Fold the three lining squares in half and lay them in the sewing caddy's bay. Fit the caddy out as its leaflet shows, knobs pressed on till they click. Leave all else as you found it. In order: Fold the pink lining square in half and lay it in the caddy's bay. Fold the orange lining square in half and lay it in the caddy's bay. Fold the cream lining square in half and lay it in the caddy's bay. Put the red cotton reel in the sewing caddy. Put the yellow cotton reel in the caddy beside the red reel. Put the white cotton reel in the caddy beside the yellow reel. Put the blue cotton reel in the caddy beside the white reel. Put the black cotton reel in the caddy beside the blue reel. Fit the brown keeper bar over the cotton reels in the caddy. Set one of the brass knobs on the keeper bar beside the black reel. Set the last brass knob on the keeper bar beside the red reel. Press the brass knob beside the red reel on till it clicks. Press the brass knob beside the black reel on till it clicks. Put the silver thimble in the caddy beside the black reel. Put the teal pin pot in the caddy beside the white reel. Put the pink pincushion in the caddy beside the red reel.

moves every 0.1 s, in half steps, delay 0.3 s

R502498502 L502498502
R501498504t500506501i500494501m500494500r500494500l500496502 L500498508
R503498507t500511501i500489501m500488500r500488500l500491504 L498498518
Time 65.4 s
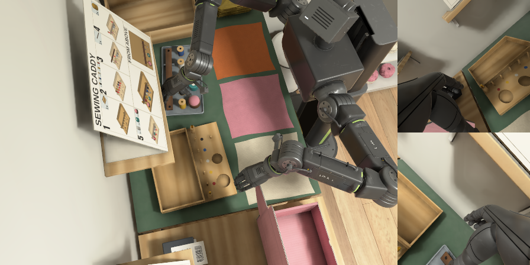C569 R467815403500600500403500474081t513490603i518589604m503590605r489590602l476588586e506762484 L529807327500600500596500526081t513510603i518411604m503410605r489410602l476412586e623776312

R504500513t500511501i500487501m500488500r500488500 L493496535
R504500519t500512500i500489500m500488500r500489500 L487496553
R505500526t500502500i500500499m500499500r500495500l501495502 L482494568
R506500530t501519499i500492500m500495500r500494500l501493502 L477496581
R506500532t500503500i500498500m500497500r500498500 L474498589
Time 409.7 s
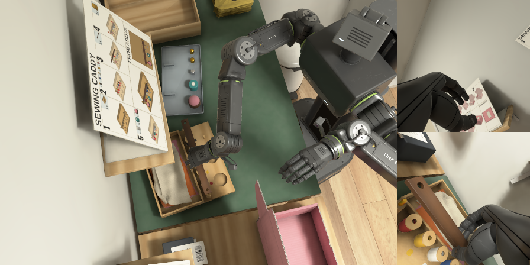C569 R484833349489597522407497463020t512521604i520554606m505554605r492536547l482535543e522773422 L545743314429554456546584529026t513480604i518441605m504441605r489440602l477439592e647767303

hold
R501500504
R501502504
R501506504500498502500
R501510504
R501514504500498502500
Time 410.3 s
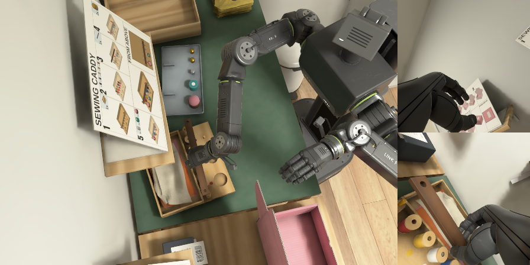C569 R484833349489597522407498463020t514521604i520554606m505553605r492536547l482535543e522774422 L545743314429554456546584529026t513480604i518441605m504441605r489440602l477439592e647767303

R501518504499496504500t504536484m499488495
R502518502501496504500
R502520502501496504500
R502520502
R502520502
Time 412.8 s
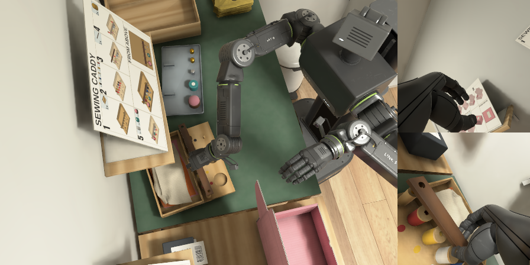C569 R484843349484597520411495455020t512521604i520554606m505554605r492536547l482535543e520777423 L545743314429554456546584529026t513480604i518441605m504441605r489440602l477439592e647767303

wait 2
R502506502
R502502502500502500500
R502502502500504500500
hold
R502502502500504500500
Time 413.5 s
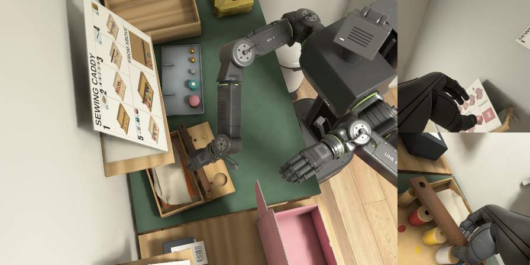C569 R484843349484597520411494455020t512521604i520554606m505554605r492536547l482535543e520777423 L545743314429554456546584529026t513480604i518441605m504441605r489440602l477439592e647767303

hold
R500500502
hold
hold
R500502502
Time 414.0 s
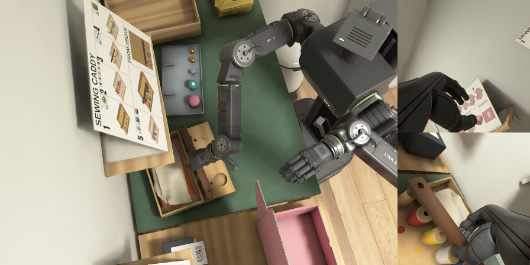C569 R484843349484597521410494457020t512521604i520554606m505554605r492536547l482535543e520777423 L545743314429554456546584529026t513480604i518441605m504441605r489440602l477439592e647767303

R500500502500502500500
hold
R500498502
R500500502
R498502502
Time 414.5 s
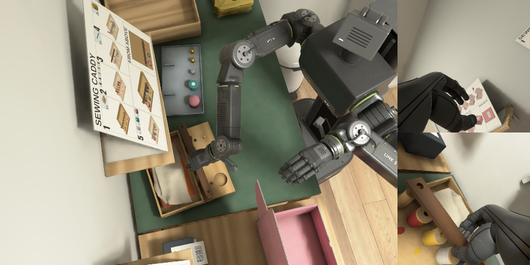C569 R484843349484597521409494458020t512521604i520554606m505554605r492536547l482535543e520778422 L545743314429554456546584529026t513480604i518441605m504441605r489440602l477439592e647767303

hold
hold
hold
hold
hold
R501500504
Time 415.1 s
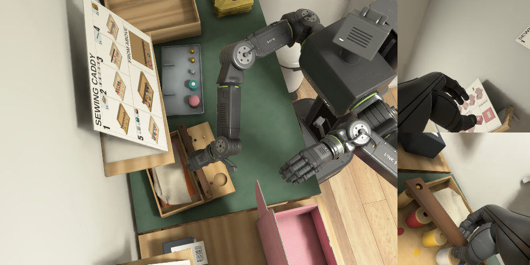C569 R483844349484597521409494458020t512521604i520554606m505554605r492536547l482535543e520778422 L545743314429554456546584529026t513480604i518441605m504441605r489440602l477439592e647767303

R503500505498502500500
hold
R503500505
R501500504498502500500
R501500504
R501500504498502498500
R503502505498502498500
hold
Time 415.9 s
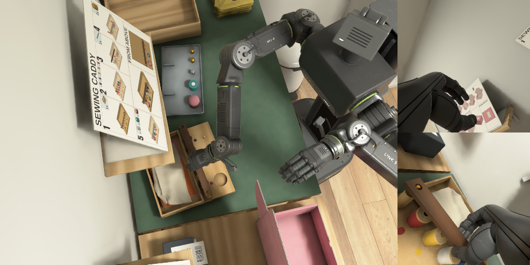C569 R484844349485597520409494459020t512521604i520554606m505554605r492536547l482535543e520778422 L545743314429554456546584529026t513480604i518441605m504441605r489440602l477439592e647767303

R503502505498502500500
hold
R502500502496502499500
R502500502t507535484i497478490m500486493
R503500505
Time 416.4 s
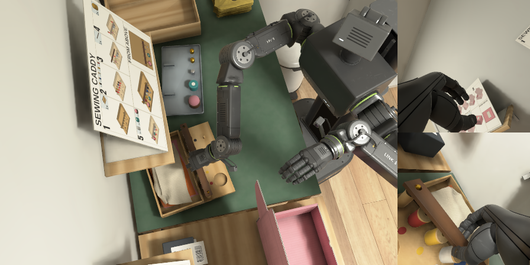C569 R484845349486597519408495460020t512521604i520554606m505554605r492536547l482535543e520778423 L545743314429554456546584529026t513480604i518441605m504441605r489440602l477439592e647767303

R503500505498502500500
hold
hold
hold
hold
R502500502500500500500
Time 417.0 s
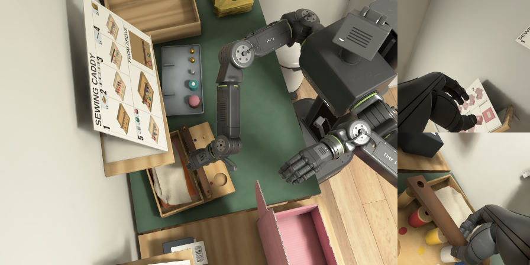C569 R484845349487598518408495462020t513521604i518553605m507553605r492536547l482535543e520778423 L545743314429554456546584529026t513480604i518441605m504441605r489440602l477439592e647767303

R502502502502498500500
R502504502
R500504502502498500500
R500504502502498500500
R502504502504500501500
R502504502t504535484i499479491m498487494
R502504502
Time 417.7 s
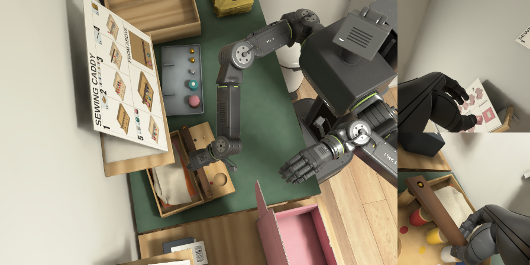C569 R484846349486597519408495460020t514521604i518554605m507553605r492536547l482535543e520779423 L545743314429554456546584529026t513480604i518441605m504441605r489440602l477439592e647767303

R502506502502500502500
Ri491481492
R502506500504498501500
R502506502
R502506502504500501500t505535484i496479491
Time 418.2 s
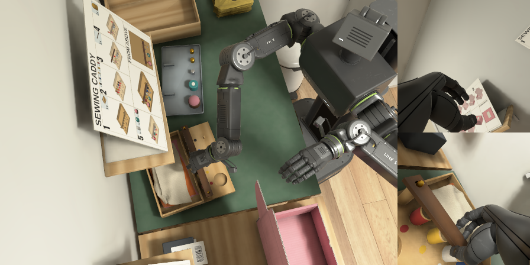C569 R484847349486597521408495461020t514521605i525553605m506553605r492536547l482535543e520780421 L545743314429554456546584529026t513480604i518441605m504441605r489440602l477439592e647767303

Re499514496
R502504502
R500498502e502500498
hold
hold
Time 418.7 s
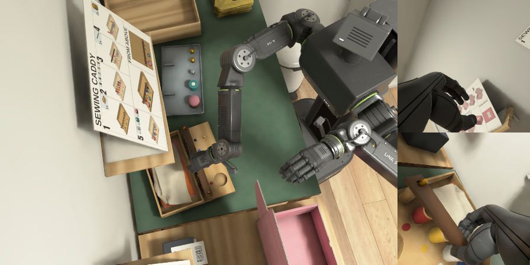C569 R484848349485596523408495461020t514521604i523554605m506553605r492536547l482535543e520781421 L545743314429554456546584529026t513480604i518441605m504441605r489440602l477439592e647767303

hold
R502500502
hold
R502500502498498500500t502524492i495486495m499491497
Rt500506499i499497499m500498499
Rt500499500i500501500m500501500
Rt500499500i501501500m500501500
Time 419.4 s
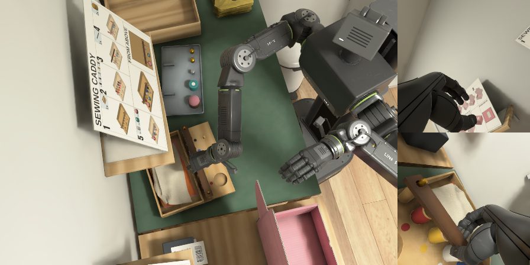C569 R484848349485596523408495461020t514521604i523554605m506553605r492536547l482535543e521780420 L545743314429554456546584529026t513480604i518441605m504441605r489440602l477439592e647767303

Rt501498500i501502500m500502500
Rt501498500i501502500m500502500
Rt500495500i500507500m500507500r500500501l500500501
Rt499494500i498509500m500509500r500500503l500500503
Rt498496500i497507500m499507500r500499503l500499503
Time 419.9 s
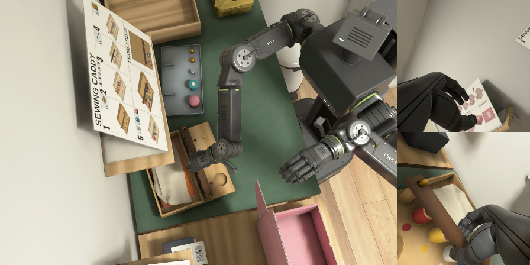C569 R484848349485596522409495460026t515518605i524557606m506556605r492536547l482535543e520780421 L545743314429554456546584529026t513480604i518441605m504441605r489440602l477439592e647767303

Rt499499500r500498505l501498504
Rt499501500r500499503l500499503
Ri499500500
Rr500500502l500500501
Rl500500501
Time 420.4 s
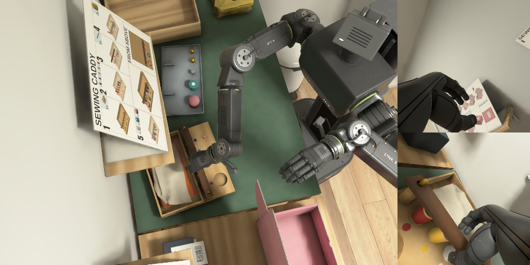C569 R484848349485596522409495460039t513513605i521565606m505564605r492535552l482534548e520780421 L545743314429554456546584529026t513480604i518441605m504441605r489440602l477439592e647767303

hold
Rr500500501l500500501
Rr500500501
hold
Rr500499501l501499501
R502490502
R502476502500502500500
R500456508498504500500
R500440518495506497500
R502438539489510494500
R503448566486512491500t500502500i500498500m500499500
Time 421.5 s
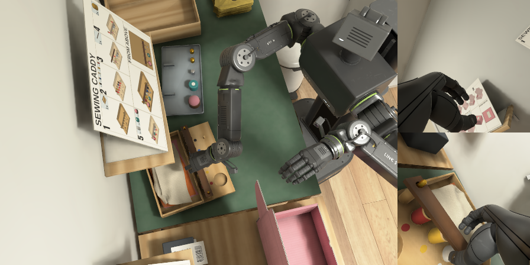C569 R484846349485596523408495460038t513514605i520565606m505565605r492534555l482533550e521779421 L545743314429554456546584529026t513480604i518441605m504441605r489440602l477439592e647767303

R503464588484514491500t500506499i500496499m500498499
R502478602485512493500t500501500i500498500m500499500
R502488611485512493500t500506499i500496499m500497499
R501494616487510491500t501517496i499491498m500492498r500500498l500500498
R498498622487510491500t500499500i499500500m500499500r499500500l500501500
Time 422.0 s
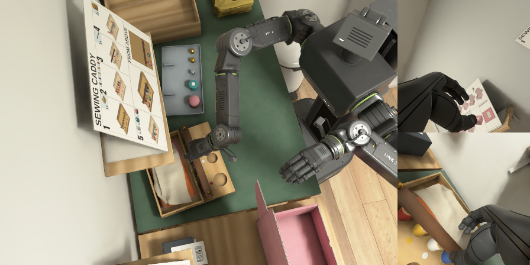C569 R485836360491598515406496467033t513517604i520562605m505563605r492534555l482533550e515770437 L545743314429554456546584529026t513480604i518441605m504441605r489440602l477439592e647767303

R495498627487510491500t499495501i500503501m500501501r500500501l500500501
R494500629489510494500r500500501l500500501
R495500627489510494500
R495500624491510494500t500499500e507506626
R496502622493508494500e516508622
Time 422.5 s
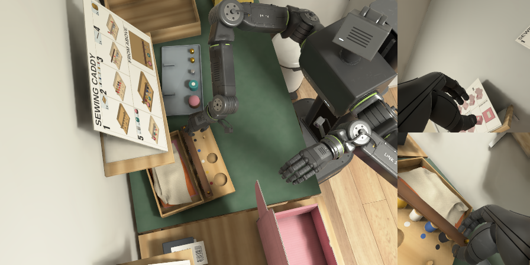C569 R484835384496600505403498475029t513519604i520561605m505561605r492534555l482533550e511767463 L545743314429554456546584529026t513480604i518441605m504441605r489440602l477439592e647767303

R494504619496508497500e521516617
R494506619500506498500e526524615
R492510619500506498500
R492512619502506498500
R492516619502506500500
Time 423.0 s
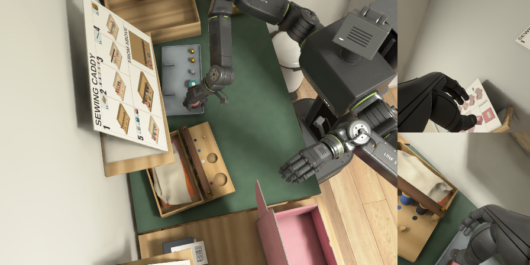C569 R483835409499600499402499481031t512517604i520562606m505561605r492534555l482533550e514769489 L545743314429554456546584529026t513480604i518441605m504441605r489440602l477439592e647767303

R493518617502506500500e547572610
R493522615500506500500e554584605
R491524615500506500500e561588594
R492526613500506500500e567588585
R492528609502506500500e570582575
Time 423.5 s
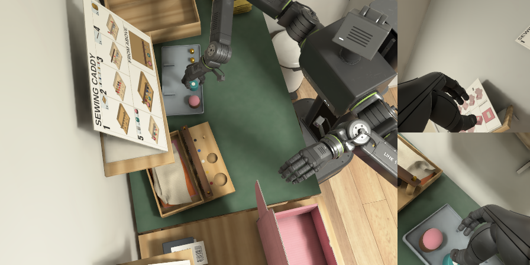C569 R482838433500600500401500484032t512517604i520562606m505561605r492534555l482533550e524782512 L545743314429554456546584529026t513480604i518441605m504441605r489440602l477439592e647767303

R493530607502506500500e573574564
R491534604502506500500e571562553
R491538594e567550544
R492544582502504500500e555534531
R494544562500504500500e542524523
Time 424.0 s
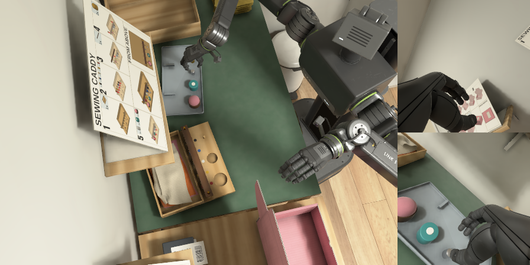C569 R480844456500600500401500488032t512517604i520562606m505561605r492534555l482533550e539799528 L545743314429554456546584529026t513480604i518441605m504441605r489440602l477439592e647767303

R497536546
R498524528
hold
hold
hold
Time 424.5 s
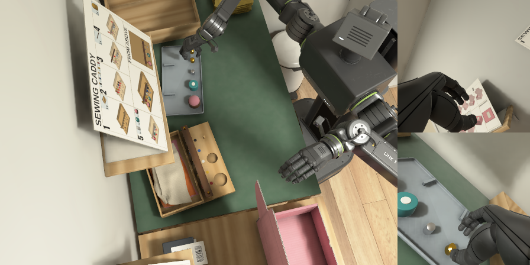C569 R478853470500600500400500491032t512517604i520562606m505561605r492534555l482533550e548804533 L545743314429554456546584529026t513480604i518441605m504441605r489440602l477439592e647767303

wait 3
R502498498
hold
R502498498
hold
hold
R502502500i500499500
R502506500
R502510500
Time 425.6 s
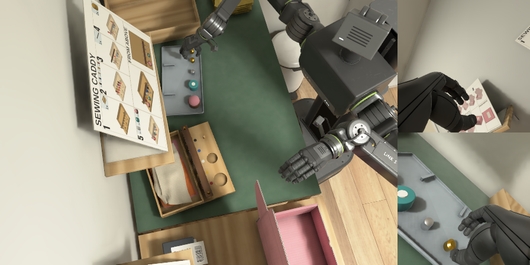C569 R478853471500600500400500491032t512517604i520562606m505561605r492534555l482533550e548805533 L545743314429554456546584529026t513480604i518441605m504441605r489440602l477439592e647767303

R502516498
R502520498
R502524500
R502524500
R502522500
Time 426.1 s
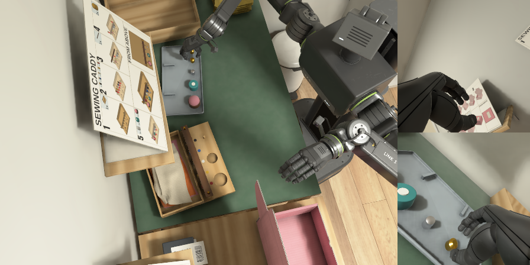C569 R478856471500600500400500491031t512517604i520561606m505561605r492534555l482533550e548804533 L545743314429554456546584529026t513480604i518441605m504441605r489440602l477439592e647767303

R502516498
R502510500
R502506500
hold
hold
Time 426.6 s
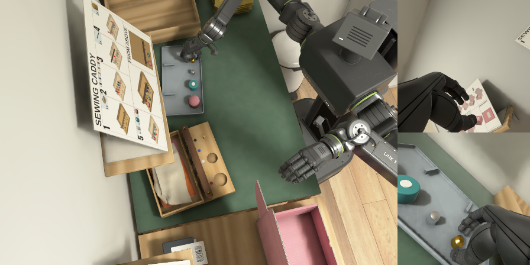C569 R478860471500600500400500491031t512517604i520561606m505561605r492534555l482533550e547804533 L545743314429554456546584529026t513480604i518441605m504441605r489440602l477439592e647767303

hold
Rt500503500i500496500m500498500
Rt500505500i500494500m500495500
Ri500494500
Rt500504500i500494500m500495500
Rt500504500i500494500m500495500
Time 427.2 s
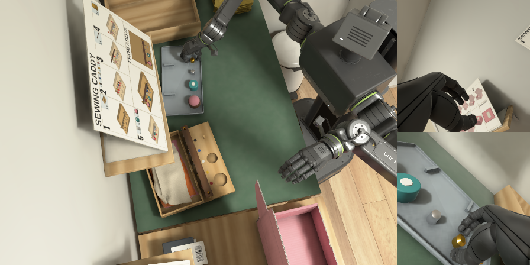C569 R478861471500600500400500491026t512520604i520558606m505559605r492534555l482533550e547804533 L545743314429554456546584529026t513480604i518441605m504441605r489440602l477439592e647767303

Rt500504500i500494500m500495500
Rt500504500i500494500m500495500
Rt500499500i500499499m500495500
Rm500495500
Rt501508498i499494498m500498499
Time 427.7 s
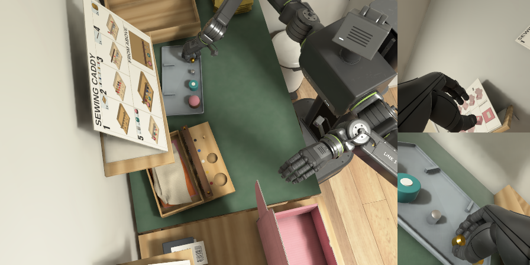C569 R478861471500600500400500491014t512524605i520550606m505552605r492534555l482533550e547804533 L545743314429554456546584529026t513480604i518441605m504441605r489440602l477439592e647767303

Rt502521494i498489497m500495497r500500498l500500498
Rt502525491i498488496m500493495l501500498
Rt503522492r500500497
Rt503521492i498488495m499490495l501501498
Rt504521492r500500498
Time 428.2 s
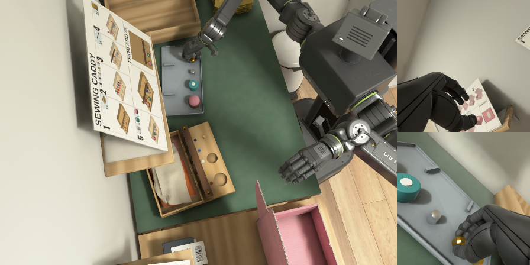C569 R478861471500600500400500491011t512526604i520548605m506551605r492534554l482533549e547804533 L545743314429554456546584529026t513480604i518441605m504441605r489440602l477439592e647767303

Ri497488495m499489495r500500498l500500498
Rt504522492m499488495r500500498l500500498
Rr500500498
Rr500500498l500500498
Rr500500498
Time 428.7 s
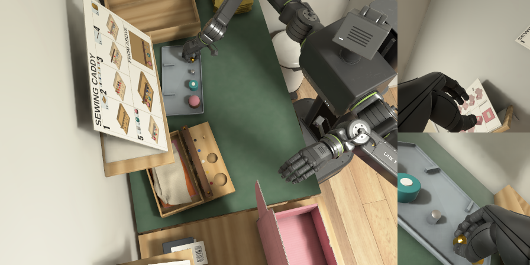C569 R478861471500600500400500491009t512527604i521547605m505551605r492533551l482533546e547804533 L545743314429554456546584529026t513480604i518441605m504441605r489440602l477439592e647767303

hold
R502492500
R502480500
R502466498i496488495r500501499l500501499
R503452496
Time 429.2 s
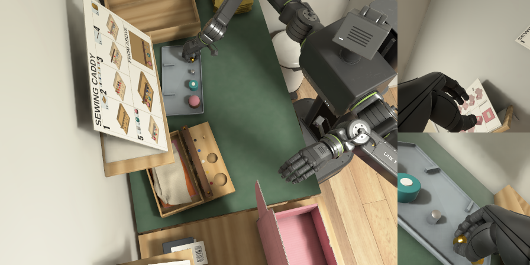C569 R478861471500600500400500491008t512528604i521547605m504551605r492533549l482533544e547804533 L545743314429554456546584529026t513480604i518441605m504441605r489440602l477439592e647767303

R502442482502496500500t504519493i497489496m500489495
R498436459502492500500
R495438432502490500500
R494442409500488500500t502519493r499501499l500501499
R494452397500488500500t502522491i497487494m500488494
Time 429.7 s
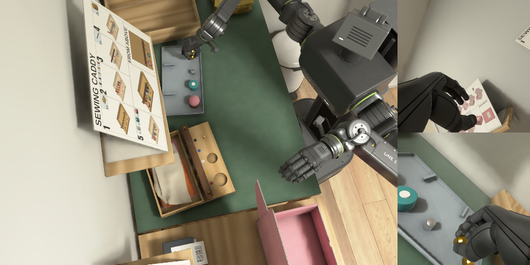C569 R478851468500600500401500489009t513527604i520547605m504551605r492534548l482534543e546803532 L545743315429554456546584529026t513480604i518441605m504441605r489440602l477439592e647767303

R494460397500488500500t502524489i497486493m500487493
R494468399500490500500t503527487i496485493m500485492r500501500
R494472401498490500500t503527488
R496476399498490500500t503526488
R496478399498490502500t501522491i499490496m502486493e442454425
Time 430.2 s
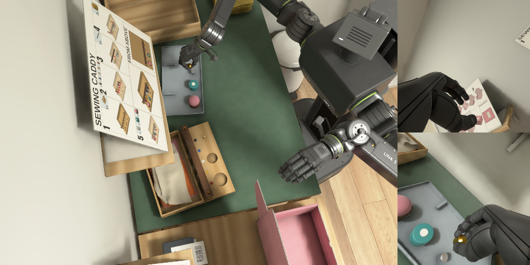C569 R476842449500600501402500481007t513528604i521545604m503551605r491535547l482535542e531794522 L545743314429554455546584529026t513480604i518441605m504441605r489440602l477439592e647767303

R496480397500490502500t500516493i501493497m503488494e443456417
R494480397500490502500t499518493i501492497
R494482397500490500500t498517493i500493497m501488494
R495484395500490500500t499519492
R495486395498490500500t500521491m498486493
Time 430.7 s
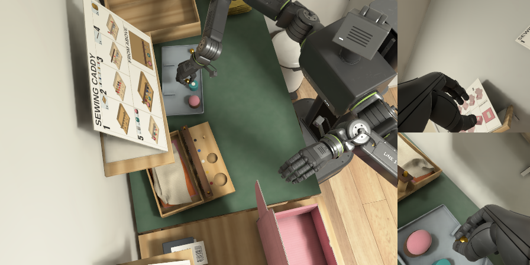C569 R474838427500600501403500474006t514528604i519543604m506551605r491536547l482535542e518785506 L545743314429554456546584529026t513480604i518441605m504441605r489440602l477439592e647767303

R497490395498488500500t501523490i498494497m498485492
R496492397498488502500t501525488i498492496m499483491
R496496399500490502500t501524489i498493497m501482491
R496502407500490502500t500524489i498493497m502481490
R499512416t499521491i498493497
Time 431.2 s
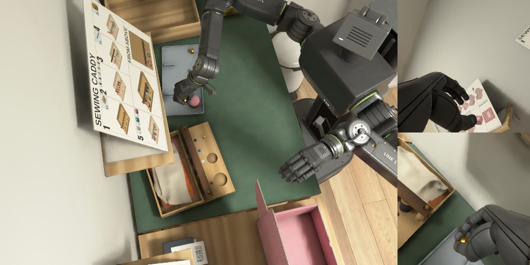C569 R472835405500600501406501467004t513530603i519541603m502552605r491536547l482535542e510781487 L545743314429554455546584529026t513480604i518441605m504441605r489440602l477439592e647767303

R499520433498494502500t497517493m504478488e491502435
R500520449498494500500
R500516469t496518492
Rt496518491m500480489
R501502496t496520491
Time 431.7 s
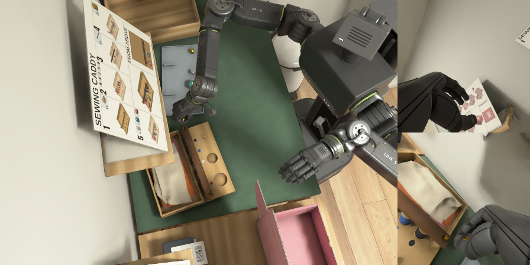C569 R472838388500600501407500462000t515532603i518535601m504554606r491536547l482535542e507781471 L545743314429554456546584529026t513480604i518441605m504441605r489440602l477439592e647767303

hold
R502498500500500502500t499520491i499500500
hold
Rt504513495i501503501m494482491
Rt507510497i501504502
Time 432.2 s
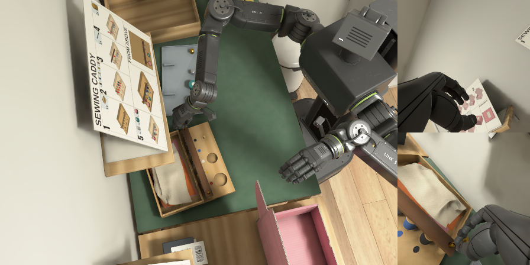C569 R471839386500600500408500461000t507531603i517533600m510555607r491536547l482535542e507781469 L545743314429554456546584529026t513480604i518441605m504441605r489440602l477439592e647767303

R502498502500500502500t507507498i501504502m496486493
R502500502501500504500t506511496i500499500m499496499
R504502503502500509500t504496503i502507504m500504504r500498508l501498508
R504502501t504498503i502505504m500500503
Rt504499503m500498502r500499507
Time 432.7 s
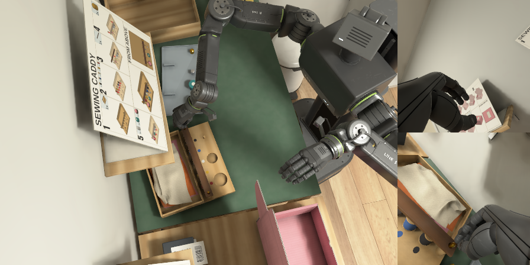C569 R471839386499600501408499461000t509536602i518537602m505544602r491536547l482535542e507781469 L545743314429554456546584529026t513480604i518441605m504441605r489440602l477439592e647768303

R502500502502500502500t502503501m500495500
Rt502510497i499495498m500496498l500500499
Rt502519492i497491496m499491495r500500498l500500498
Rt502514494i498493497m499494496
Rt501509497i499496498m500496498r500500498l501500498
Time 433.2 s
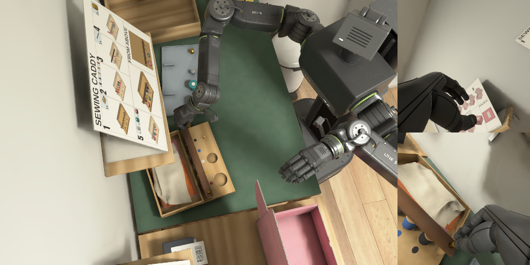C569 R472839386495600502408496461000t512535605i520542606m505543605r492534555l482533550e507781469 L545743314429554456546584529026t513480604i518441605m504441605r489440602l477439592e647768303

Rt501503499i500498499m501498499r500500498l501500498
Rt501502499m500499500r500500498
Ri500498500r500500498l500500498
Rr500501498
Rl500501499
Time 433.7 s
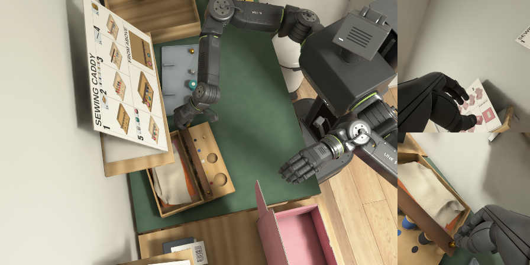C569 R472839386495600502408496461000t512536604i520542605m506543605r492534552l483533547e507781469 L545743314429554456546584529026t513480604i518441605m504441605r489440602l477439592e647767303

hold
hold
Rt501504499m500498499
hold
hold
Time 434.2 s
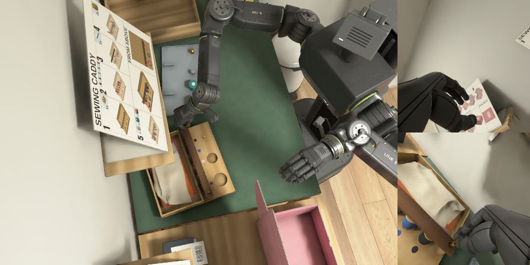C569 R472839386495600502408496461000t512536604i520542605m505543605r492535550l482534545e507781469 L545743314429554456546584529026t513480604i518441605m504441605r489440602l477439592e647768303

Rl500500501
Ri499498499
Rt500498501i500505502m500496497
Rt500482503i501521503m499490485r500500501
Rt499468502i497535502m499489469r500499502l500500501
Rt498462499i493540497m500496464r500498503
Rt501470497i493526496m501503474r500498503l500500501
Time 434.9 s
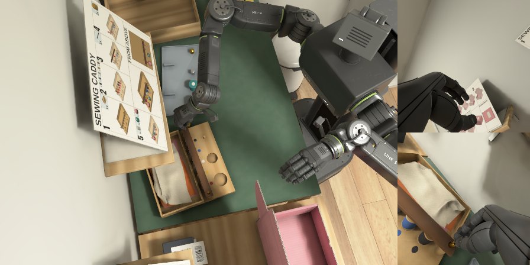C569 R472839386495600502408496461000t513535605i520544606m505542604r492535550l482534546e507781469 L545743314429554456546584529026t513480604i518441605m504441605r489440602l477439592e647767303

Rt501480496i495514496r500500502l500500501
Ri497508497m501502496l500500501
Rm500501498r500501501l500500501
Rr500500501l500500501
Ri500503499r500500501
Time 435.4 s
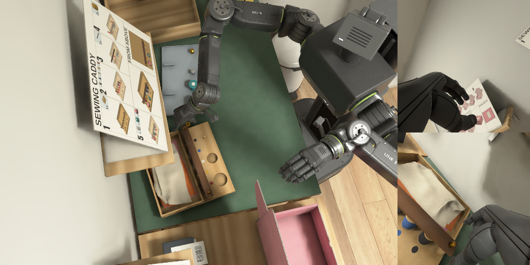C569 R472839386495600502408496461055t512492604i514585605m505536564r492533554l482534548e507781469 L545743314429554456546584529026t513480604i518441605m504441605r489440602l477439592e647768303

Rl501499502
hold
Rl500499501
Rt500507501i500497501
R501498506496500499500t500513501i500491501
R500500510493500496500t500516501i500488501
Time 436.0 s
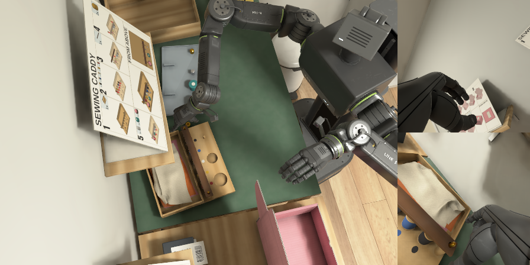C569 R472839386495600502408496461061t512489603i513589604m505537562r492533555l482533550e507781469 L545743314429554456546584529026t513480604i518441605m504441605r489440602l477439592e647767303

R498502518489502494500t500513500i500488500
R499504526484502491500t500513500i500489500
R498504532480502488500t500508500i500488500
R497506536476502487500t500507500i500489500
R497508536474502487500i500495500
R497512534473502484500i500496500
